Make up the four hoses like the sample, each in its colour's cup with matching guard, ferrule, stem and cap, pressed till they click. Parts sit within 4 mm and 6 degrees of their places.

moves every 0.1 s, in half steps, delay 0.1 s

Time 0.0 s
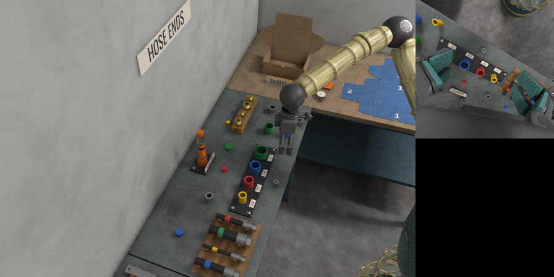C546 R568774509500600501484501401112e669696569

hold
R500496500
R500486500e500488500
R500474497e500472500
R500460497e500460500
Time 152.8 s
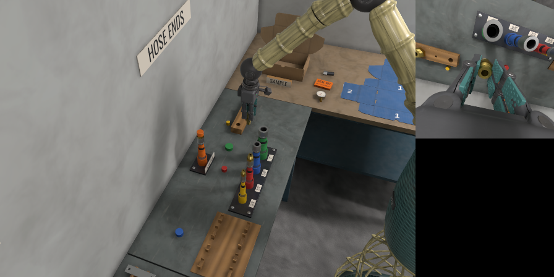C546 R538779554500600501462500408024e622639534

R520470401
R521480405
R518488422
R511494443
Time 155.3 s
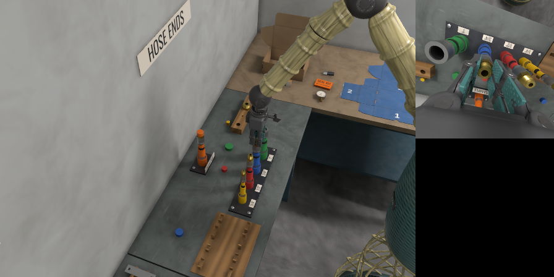C546 R543792531500600500462500408024e614639523

R500504500
R500500500
R501500499499500499526
R501500499500500500500
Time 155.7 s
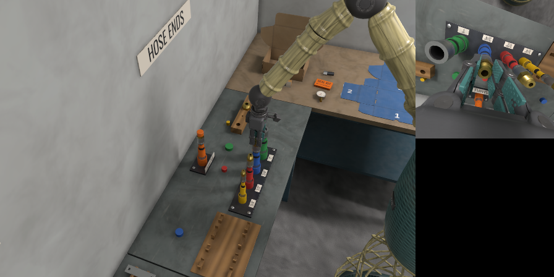C546 R543792532500600500462500408024e614638523

hold
hold
R500496500
R500476500
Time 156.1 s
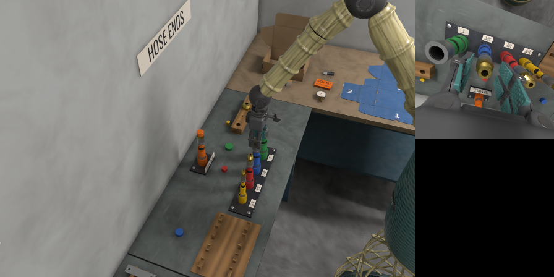C546 R543792531500600500462500408051e614638523

R500456506
R499456535
R499468569e531502548
R496490592
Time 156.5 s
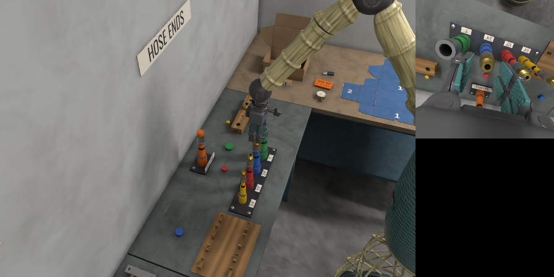C546 R543784536500600500462500408051e621636527

R495506605
R496514603
R497514599
R497518599
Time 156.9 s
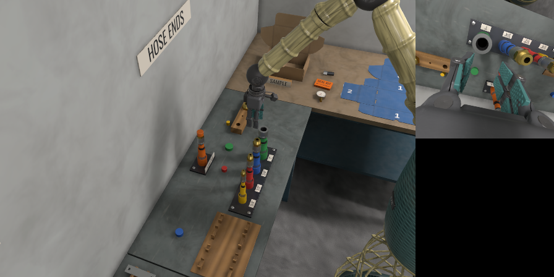C546 R543785559500600500462500408051e623642541

R496524600
R497530599
R496532595e502548558
R497534593
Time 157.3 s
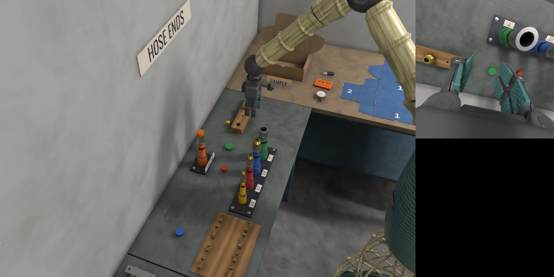C546 R542791580500600499462500408051e624652553

R497536593
R496542595
R496544589
R497546588
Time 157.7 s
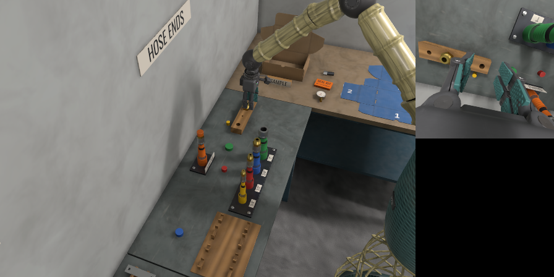C546 R541800603500600499462500408051e623664564

R497546591
R497546591
R497544585
R497534565
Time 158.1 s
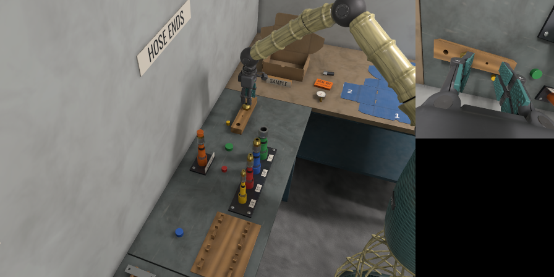C546 R541809621500600499462500407051e621679574

R499524544
R497510520
R499500504
hold
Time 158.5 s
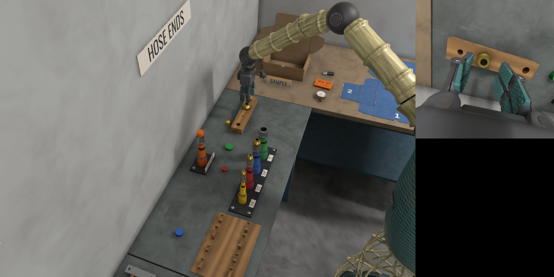C546 R540814629500600500462500407051e620685576

R500498497
hold
hold
R500518500e500514508
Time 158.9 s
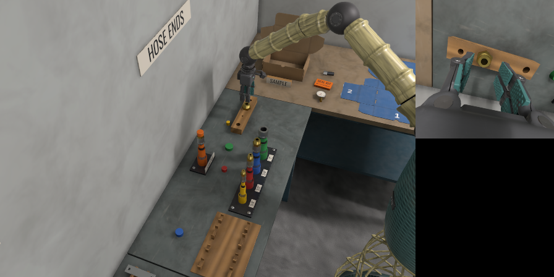C546 R540814629500600500462500407050e620684576

R500538500
R501552501
R500550500
R501540499
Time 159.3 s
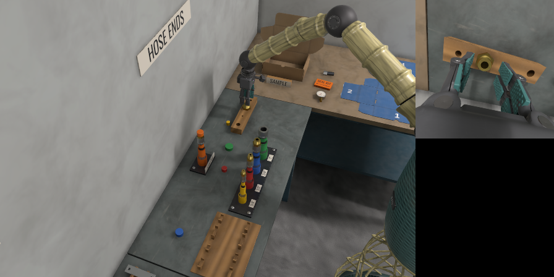C546 R540823630500600500462500408051e618691578

R500528497
R500516497
R501506499
R501502499
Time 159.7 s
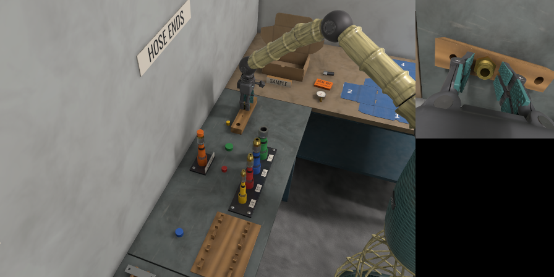C546 R540828630500600500462500407051e617694578

hold
R500498497500500500460
R499498499500500500460
R500498500500500500460
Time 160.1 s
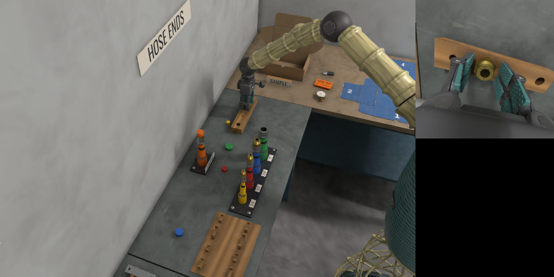C546 R540829630500600500462500407041e617694578

R501498499500500500469
R501494499
R501474499
R500448497
